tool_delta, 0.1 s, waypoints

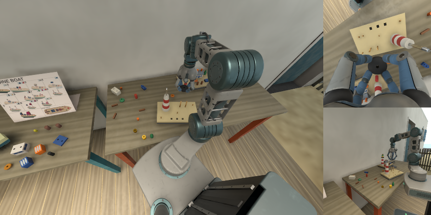R 145 517 531, 1 100 0, -50 0 87, 47, tips 0 -31 157, 33 0 157, 0 35 157, -33 0 157. Base. Head -35 54. Camera 754, 0 81 58, 100 0 0

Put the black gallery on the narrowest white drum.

R549517458500501499485t500509497i485500494m500486495r515500494 B500500500 E501500
